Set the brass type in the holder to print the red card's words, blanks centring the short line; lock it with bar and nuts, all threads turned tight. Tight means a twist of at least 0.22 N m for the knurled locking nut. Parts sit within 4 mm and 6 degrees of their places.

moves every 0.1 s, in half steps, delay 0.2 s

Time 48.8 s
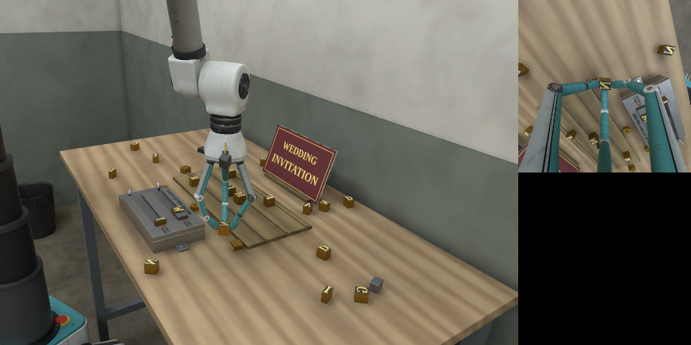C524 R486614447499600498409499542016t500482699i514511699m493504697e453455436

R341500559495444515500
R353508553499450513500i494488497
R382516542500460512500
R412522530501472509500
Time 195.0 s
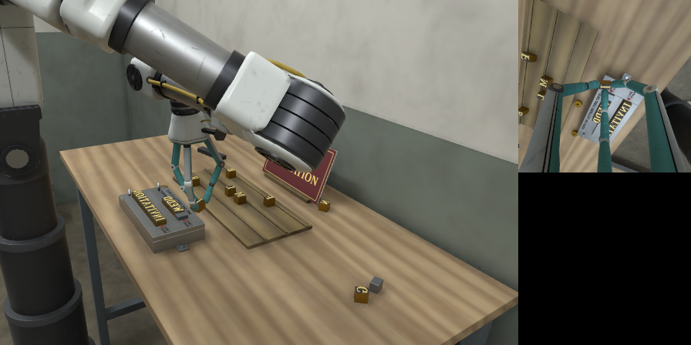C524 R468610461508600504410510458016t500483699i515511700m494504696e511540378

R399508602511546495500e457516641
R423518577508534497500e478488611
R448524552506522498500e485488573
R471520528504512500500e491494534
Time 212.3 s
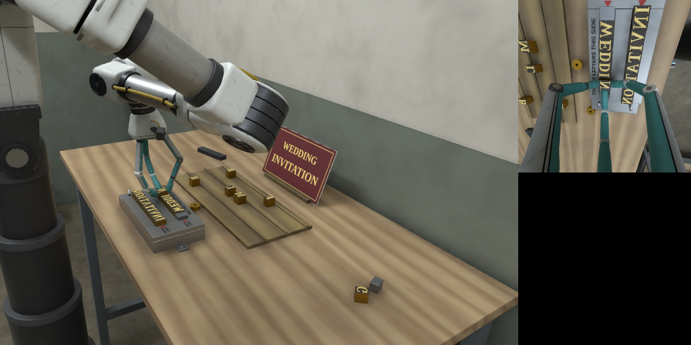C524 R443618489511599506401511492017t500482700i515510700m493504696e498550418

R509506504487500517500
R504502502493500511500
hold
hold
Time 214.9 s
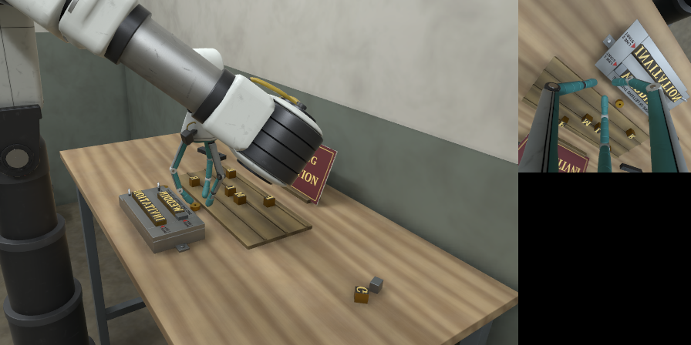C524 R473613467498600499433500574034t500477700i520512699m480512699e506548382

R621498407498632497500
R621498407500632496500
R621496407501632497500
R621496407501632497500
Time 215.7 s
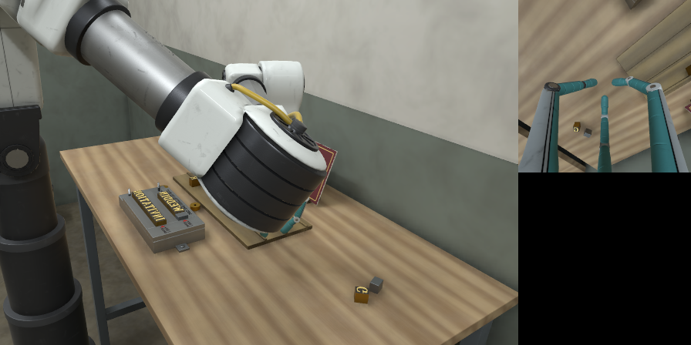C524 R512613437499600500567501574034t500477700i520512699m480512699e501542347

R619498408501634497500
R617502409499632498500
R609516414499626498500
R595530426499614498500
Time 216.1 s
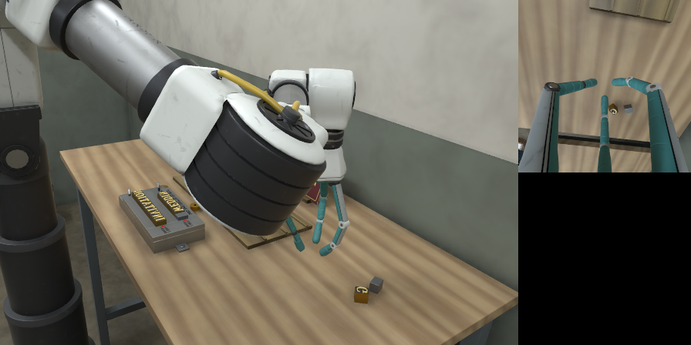C524 R532613422499600500599501510034t500477700i520512699m480512699e499536337

R569544444499588498500
R542546466501560497500
R518536484501534497500
R506518494
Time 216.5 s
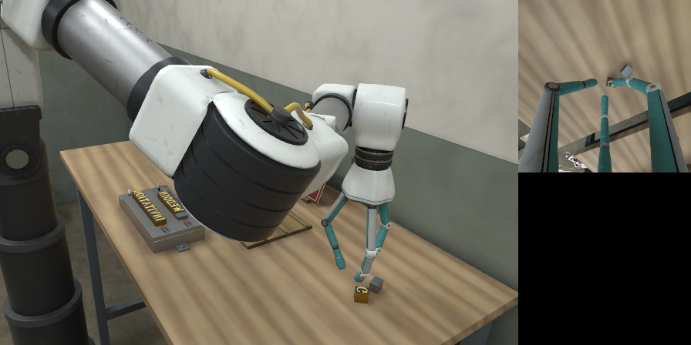C524 R549618410499600500585501448034t500477700i520512699m480512699e497536334

hold
R497498499499500498500
hold
hold
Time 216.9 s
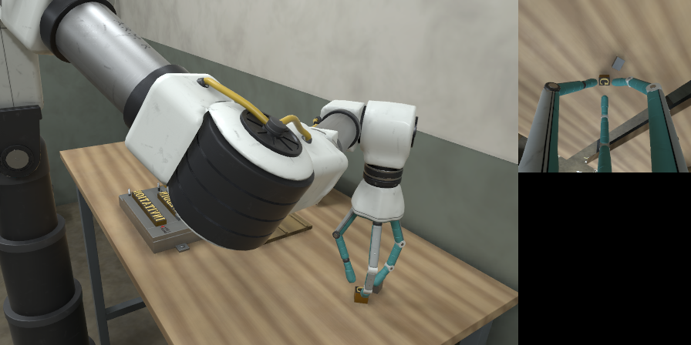C524 R551622407500600501577500436034t500477700i520512699m480512699e496538334

R498508501
R497518499498496501500
R497526499
R496526500
R496520500
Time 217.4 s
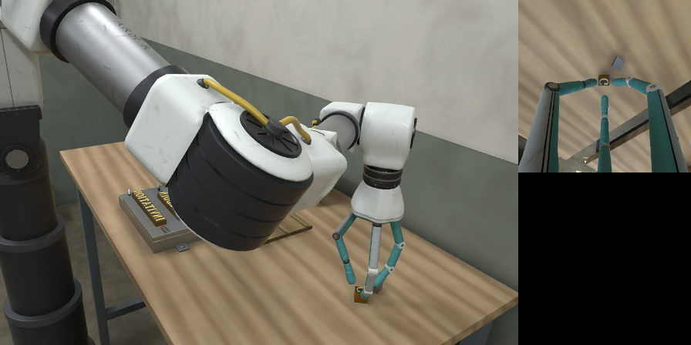C524 R551624407500600500577500436034t500477700i520512699m480512699e496538335

R496514500t500503500i498499500m502499500
Rt500509500i493496500m506496500
R498502501t500512500i490494500m510494500
Rt500500499i494497500m510494500
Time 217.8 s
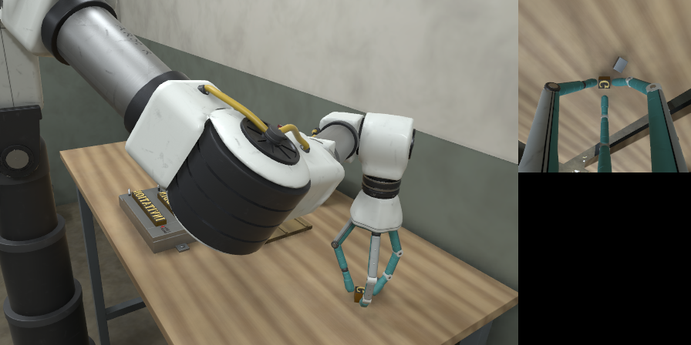C524 R551627407500600500578500437033t500477700i520511699m480512699e495540336

Rt500503498i496496498m501499499
Rt500508496i491493495m503498497
R496494500i493493496
R496476500t500510498i492492497m504498499
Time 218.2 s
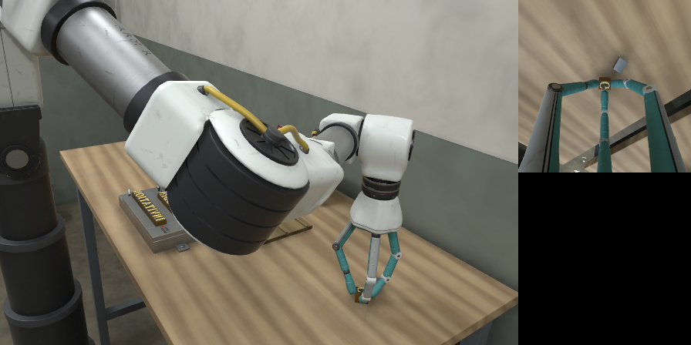C524 R551628407500600500578500437020t500480699i515510700m490506699e495540336

R497452502501498497500i493490497
R492428505501480497500i493489497e510464482
R481414515501456497500t500507498m501500499
R451414536501424497500
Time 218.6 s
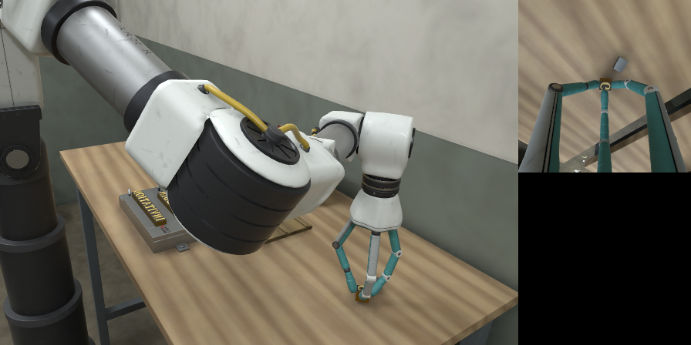C524 R551626407500600500578500437017t500483699i515512699m492504697e495539335

R419428559501402497500
R391450581501386497500
R376470593500380496500
R371486599497378495500
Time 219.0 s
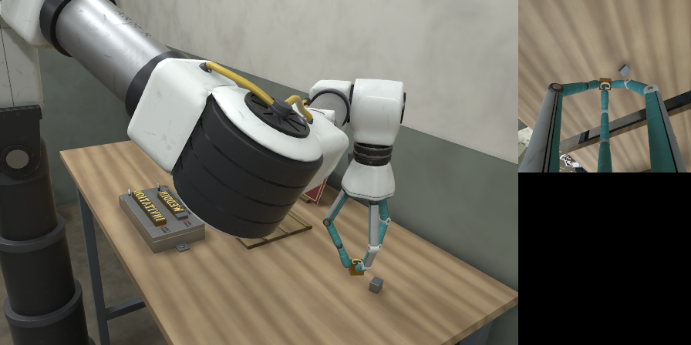C524 R546613411502600500594498466017t500483699i515511699m493505696e497534333

R370494597497376495500
R370498597497376495500
R370498597497376495500i493488496e516530559
R368498598497378495500e518532569
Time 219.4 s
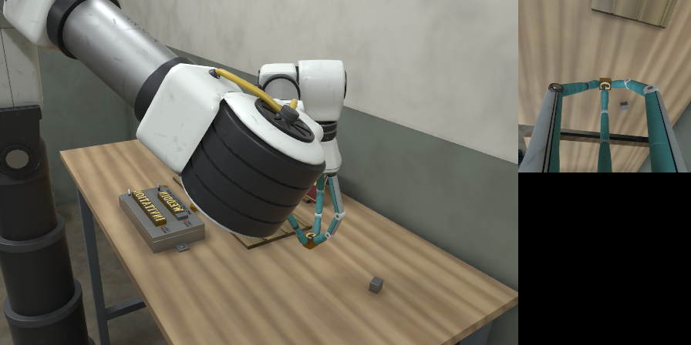C524 R527610426504600501595496531017t500483699i515511699m493505696e499537338

R369498600496378493500e520532580
R368498598496376493500
R368498598495376492500
R370496597493376493500
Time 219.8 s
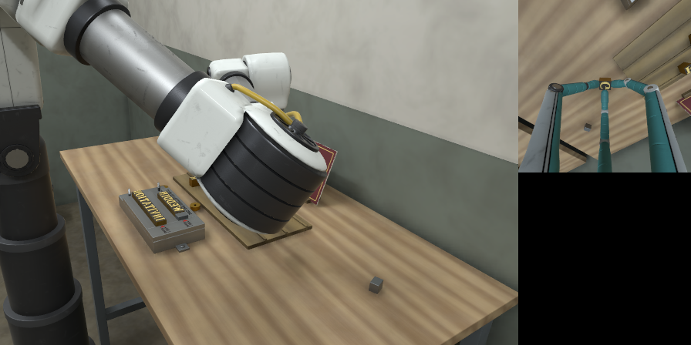C524 R506610442506600503554494584017t500483699i516511699m493504696e501543349

R368498598493378493500
R370498597492378491500
R370498597492378491500
R370498597491376489500
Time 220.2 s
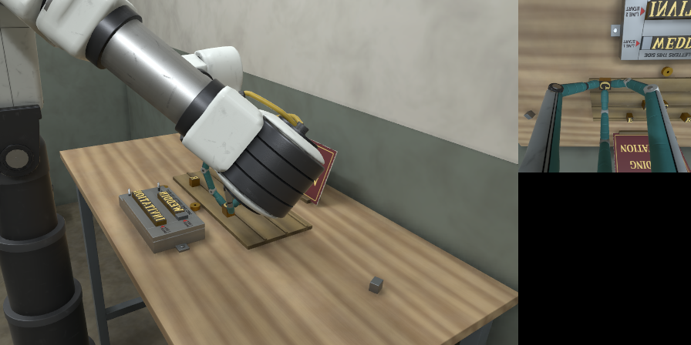C524 R483610460508600504480497598017t500483699i516510699m493504696e504550373

R371498599491378489500
R371500596490378488500
R373500595488382489500
R384504586489390490500
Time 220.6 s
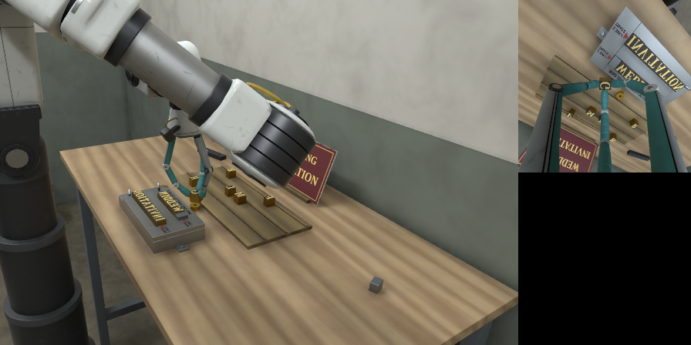C524 R466610473511599506428504570017t500483699i516510699m493505696e504550392

R398508574490404492500
R422518557493428493500
R444524538495452496500
R468520520498474497500
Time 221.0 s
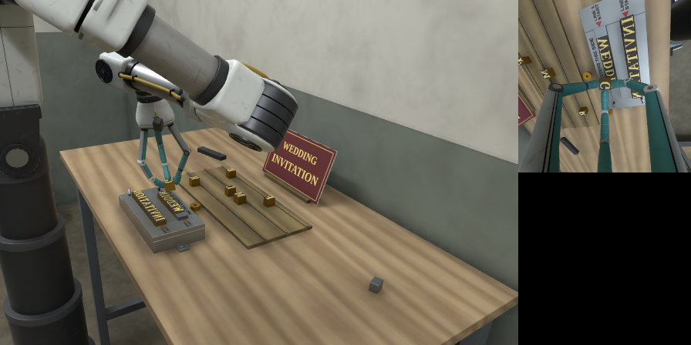C524 R447611488513599507402512515017t500483699i516510699m493505696e500547417

hold
hold
hold
hold
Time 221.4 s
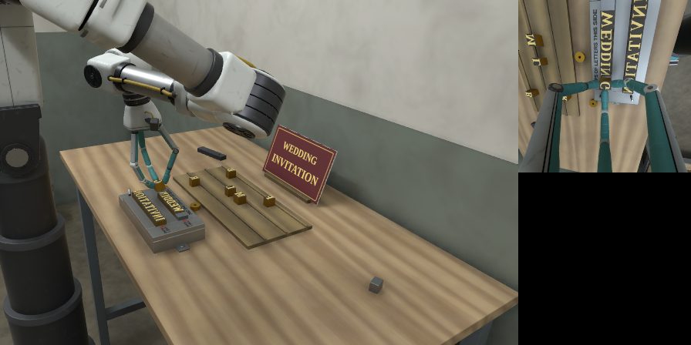C524 R441615493514599507401514493017t500483699i516510699m493505696e497546425

R498502501502500499500
R501508502504502500500
R501512502
R500516500
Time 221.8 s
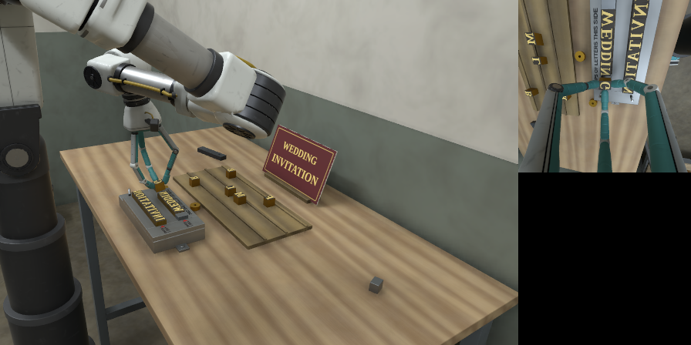C524 R441615493514599508401514493017t500483699i516510699m493505696e497546424

R498514501
R497512499
R494506499
R493504497
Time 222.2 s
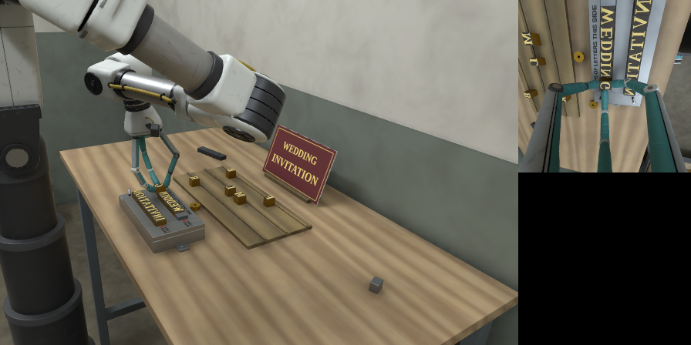C524 R441617493514599509401514494017t500483699i516510699m493505696e497547423

R493504497
R497506499497500502500
R502508503492500510500
R508508505486500519500
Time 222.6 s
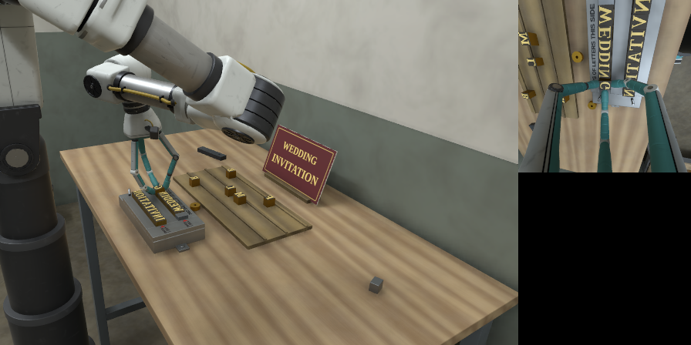C524 R441618492514599509401514494017t500482699i516510699m493504696e496548423

R509508504485500521500
R509506504488500519500
hold
R501500502
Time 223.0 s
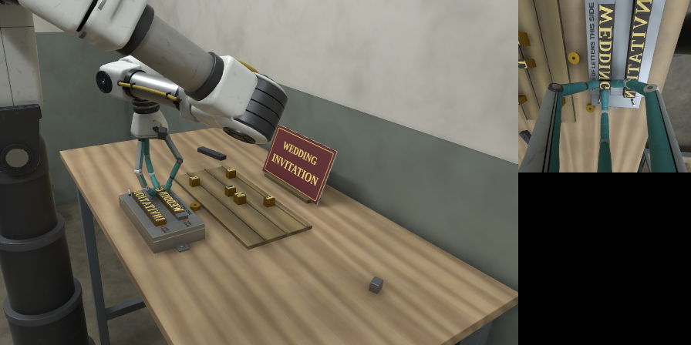C524 R442620492505600503400505494017t500482699i516510699m493504696e497547422

hold
hold
R498502501t500506499i495492498
Rt500502499i498497499
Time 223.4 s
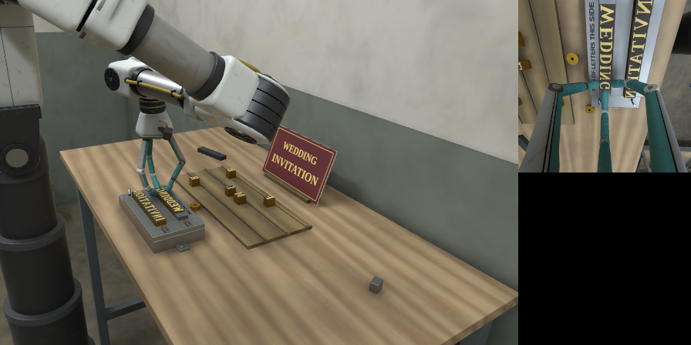C524 R442620492501600501400501493017t500482699i516510699m493504696e498547421

Rt500499500i501500500m499500500
R497500499t500499500i501501500m499501500
R497498499t500498500i502501500m498501500
R497496499t500497500i503501500m497502500
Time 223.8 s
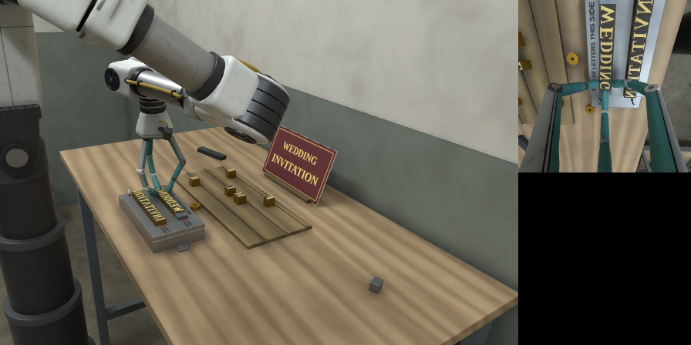C524 R442620493501600501400501493019t500481699i516511699m493504696e498547421

R497490499t500497500
R500482500m497502501
R512470492i500499501m494503502
R530464481500502500500t500499500i501500501m492504503
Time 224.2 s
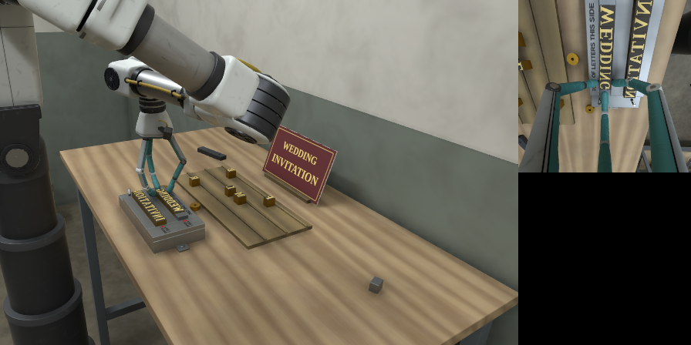C524 R442620492501600501400502494025t500478700i519512699m490506696e498547421

R559464462500516500500m493504502
R587472443498532501500
R614482425498548501500m498501501
R633490415500556500500e550476359
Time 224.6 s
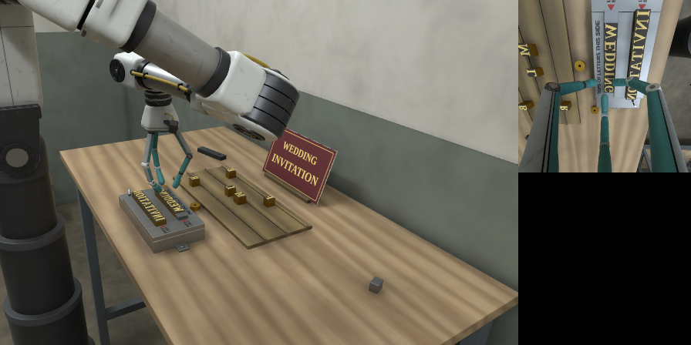C524 R448615489501600501400501497032t500477700i520512700m482511699e502544417

R643496409500562500500m499500500e544472349
R647498407500564500500
R647498407500566500500
R645498408500566500500
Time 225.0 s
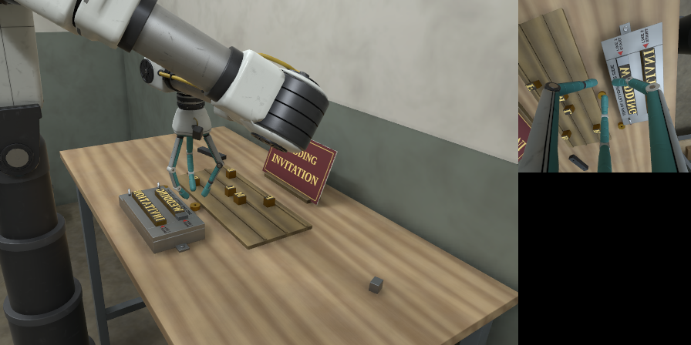C524 R469613476501600501404501528033t500477700i520512700m480511699e509541397

R645498408500566500500
R647498407500566500500
R647498407500564500500
R647498407500564500500
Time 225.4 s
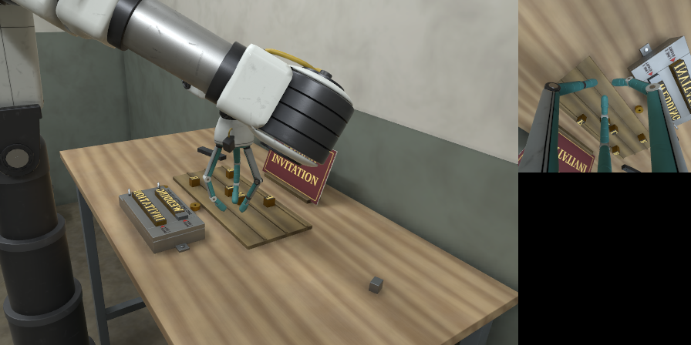C524 R493613461500600501420500560034t500477700i520512700m480511699e512536374

R647496407499564498500
R647496407499566498500e491456418
R647496407499566498500
R647496407500566500500
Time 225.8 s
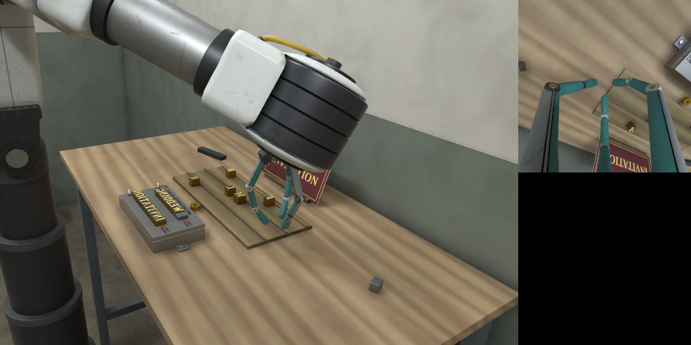C524 R516614446500600500446500584034t500477700i520512700m480511699e511530356

R645500408500564500500
R639506409500562500500
R625518421500556500500
R604532432499550498500
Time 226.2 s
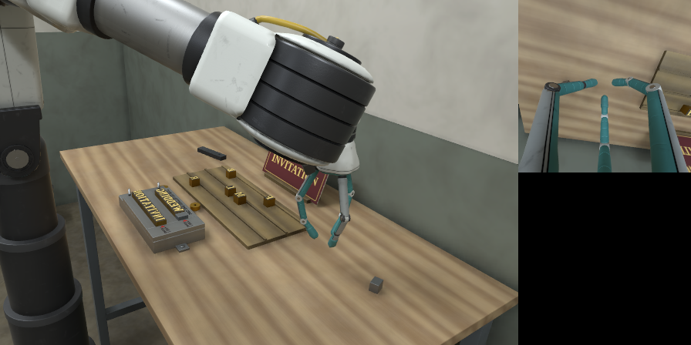C524 R540614431500600500480500598034t500477700i520512700m480511699e510524347

R572544452499538498500
R542546473499526498500
R519534488
hold
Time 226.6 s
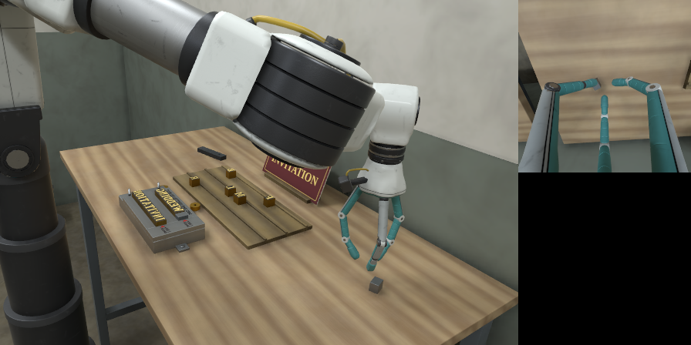C524 R557619420499600500506500600034t500477700i520512700m480511699e509524345

hold
hold
hold
hold
hold
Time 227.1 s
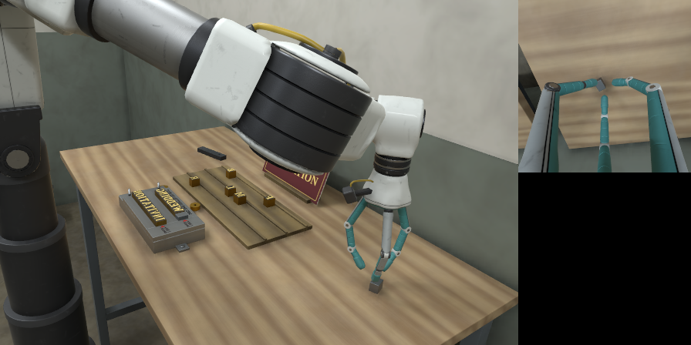C524 R558623419500600500510500600034t500477700i520512700m480511699e509526346

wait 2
R497506499
R496516498
R495524496500502500500
R496526498
R497520499
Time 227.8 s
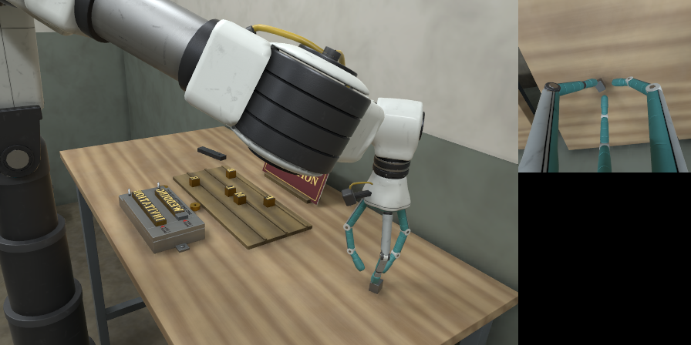C524 R558624419500600500510500600034t500477700i520512700m480511699e509526346

R497514499t500503500i497498500m502499500
R497506499t500509500i492495500m507496500
Rt500512500i489493500m510495500
Rt500503500i499499500m501499500
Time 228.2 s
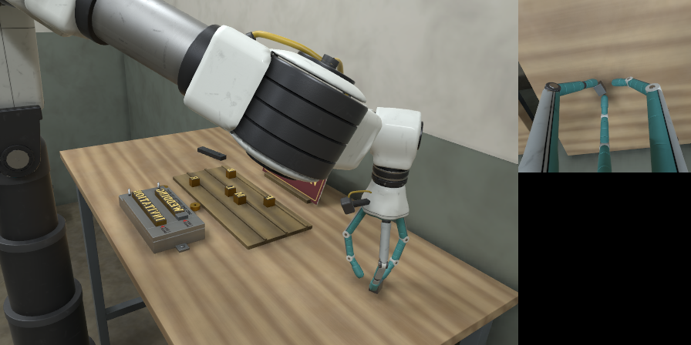C524 R558628419500600500511500599031t500479700i518511700m481511699e508528346

Rt500503498i498498498m504495498
Rt500505496i495497496m509491495
R498496501t500506497
R498474501t500508498i494497498m510491497e504484495
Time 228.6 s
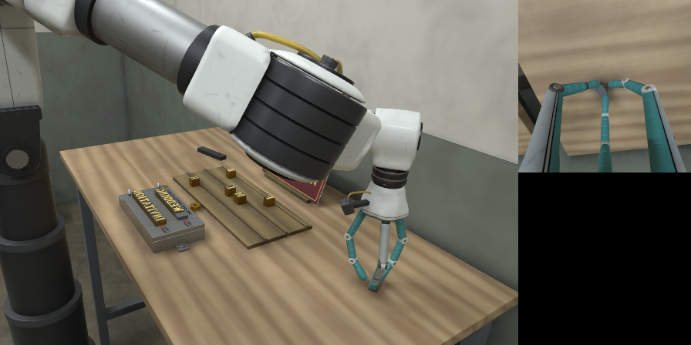C524 R558628419500600500511500599022t500482700i512507699m483511700e508528346

R495448503t500509498m508491497
R483418511501502497500m507490497
R460402523501506497500
R425408545502510496500
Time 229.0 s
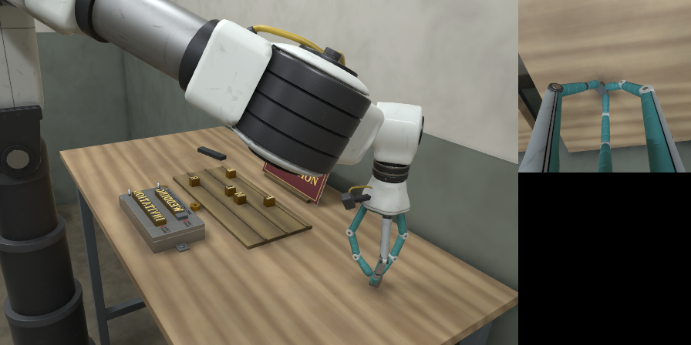C524 R558624419500600500511500599016t500483699i506504696m486511699e509526346

R391430567502512496500
R365458586502514496500t500508498m506488497
R353480593502514496500
R348492597503514498500e506532539
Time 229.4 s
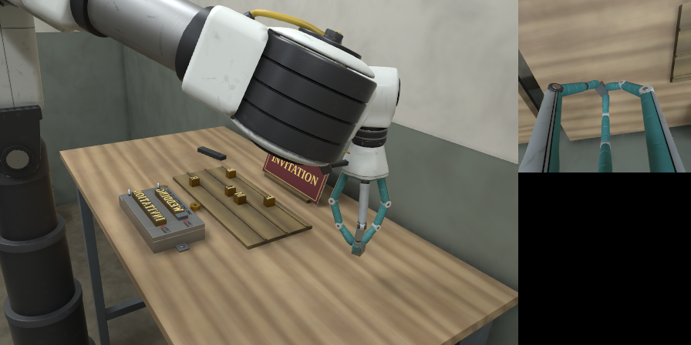C524 R547611426502600501516498599016t500483699i506504696m485511699e508522343

R346498598503514498500
R348496597503514498500
R346498598504514495500
R348498597504514495500
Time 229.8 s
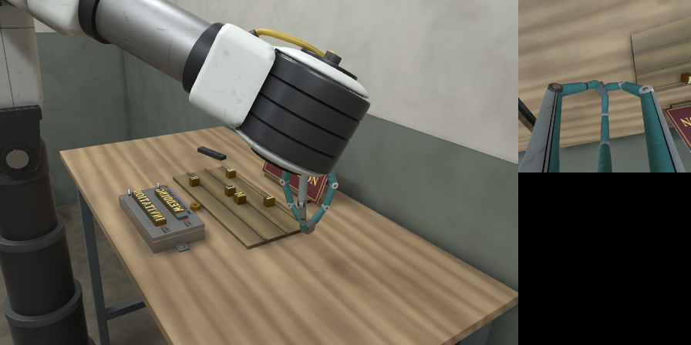C524 R524610441505600502523497597016t500482699i505503696m484510699e509527348

R346498598505514497500
R348498597505514497500
R348498597503514498500e482566618
R348498597503514498500e474564628
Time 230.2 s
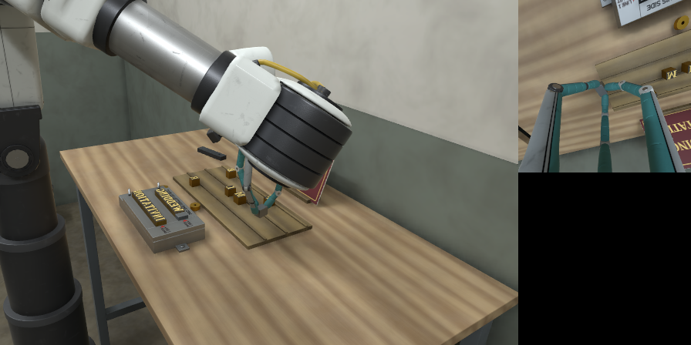C524 R497610459508600504532494595016t500482699i505503696m484510699e509541367

R348498597505514497500e464562634
R348498597505514497500e460550642
R348498597505514497500e473514655
R350498595505514497500e481484664
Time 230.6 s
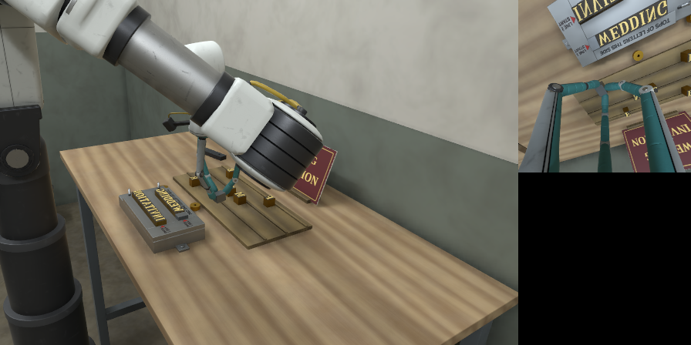C524 R476610472509599505538492592016t500482699i505503696m484510699e506549383

R355500592505512497500e476470664
R368504584505512497500e462480645
R384510571503510498500e461478625
R411518554503508498500e464486589
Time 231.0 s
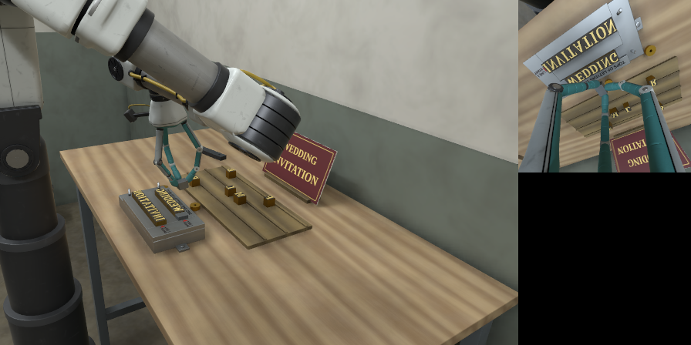C524 R453610488512599507544489589016t500482699i505503696m484510699e501550409

R440524536e473492558
R465522520
hold
hold
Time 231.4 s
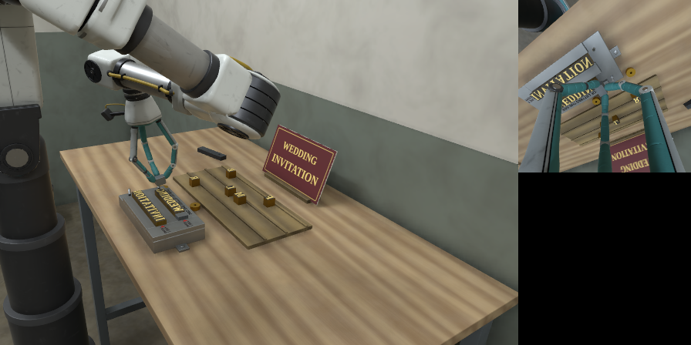C524 R440613497514599507548487587016t500482699i505503696m484510699e495547427

hold
hold
hold
hold
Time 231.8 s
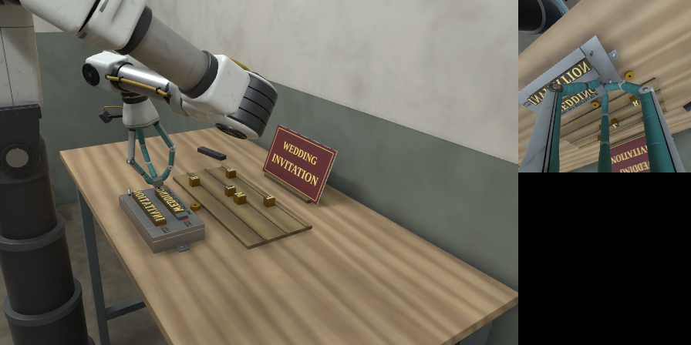C524 R439614497514599508548486587016t500482699i505503696m484510699e494548428

R497500499
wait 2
R494506499498500494500
R493512497497498492500
R492518498497498492500
R494518499
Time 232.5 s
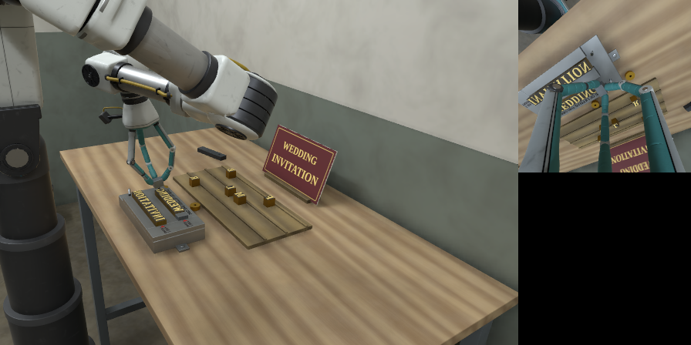C524 R439615497515599508548486587016t500482699i505503696m484510699e494548428

R496516500
R497512499
R494508499
R493504497
